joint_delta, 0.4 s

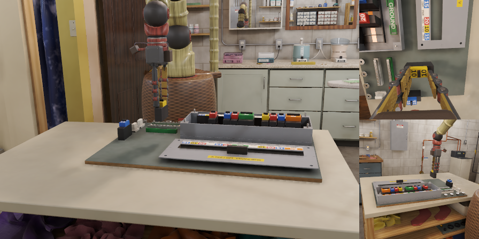R joints 14 18 28 85 -1 48 -81, 623 -146 163, 1 -1 -100, 92 -39 2, 39. Torso joints 277. Camera 1852 -234 410, -96 12 -25, 13 99 -3

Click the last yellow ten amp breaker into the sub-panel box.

R403395535618502460595491
